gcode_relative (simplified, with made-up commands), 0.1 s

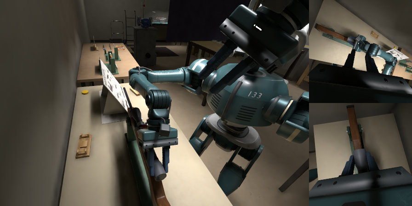R 518 -18 216, 33 45 -83, 91 -38 15, 35. L 453 32 509, 31 -41 -86, -22 -91 35, 30. Base. Camera 727 153 629, -59 -59 -55, -74 67 7

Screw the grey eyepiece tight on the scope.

T1 G91 G1 X-0.4 Y0.1 Z-0.5 A-3.9 B-8.7 C0.3 S1.4
